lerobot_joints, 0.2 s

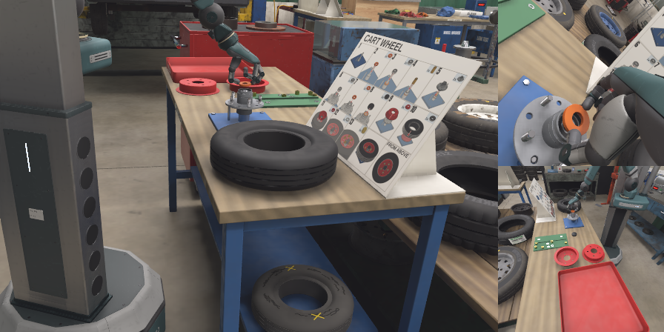R joints 68 32 119 -8 0, 268 -483 929, 0 1 -100, 37 -93 -1, 20, tips 17 22 107, 17 70 107, 6 44 65. Torso joints 682. Base. Camera -1130 -848 1261, 90 22 -39, 26 -97 5
{"j1.pos": 68.3, "j2.pos": 32.2, "j3.pos": 119.4, "j4.pos": -7.9, "j5.pos": 0.0, "grip.pos": 21, "thumb_x.pos": 17.2, "thumb_y.pos": 22.1, "thumb_z.pos": 106.8, "index_x.pos": 17.3, "index_y.pos": 70.2, "index_z.pos": 107.5, "middle_x.pos": 6.5, "middle_y.pos": 44.5, "middle_z.pos": 64.6, "t1.pos": 681.7, "forward.pos": 0.0, "left.pos": 0.0, "turn_left.pos": 0.0}

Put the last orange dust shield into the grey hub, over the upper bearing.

{"j1.pos": 68.3, "j2.pos": 33.2, "j3.pos": 117.2, "j4.pos": -4.2, "j5.pos": -2.6, "grip.pos": 5, "thumb_x.pos": 17.3, "thumb_y.pos": 25.7, "thumb_z.pos": 105.5, "index_x.pos": 17.8, "index_y.pos": 66.7, "index_z.pos": 106.4, "middle_x.pos": 6.5, "middle_y.pos": 44.5, "middle_z.pos": 64.5, "t1.pos": 681.7, "forward.pos": 0.1, "left.pos": 0.0, "turn_left.pos": 0.0}
